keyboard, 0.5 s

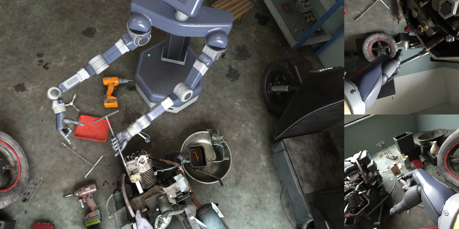R -388 1218 354, 73 58 -37, -46 3 -89, 71, tips 15 -12 123, 15 104 124, 6 43 75, -10 40 67, -21 39 60. L -179 1200 255, -40 -52 -75, 66 -73 15, 0, tips 54 -100 78, 23 -47 56, 5 -45 53, -12 -42 47, -29 -42 44. Base. Camera 1641, 10 92 37, 99 -11 0

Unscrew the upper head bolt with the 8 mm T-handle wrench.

L> a1 w1
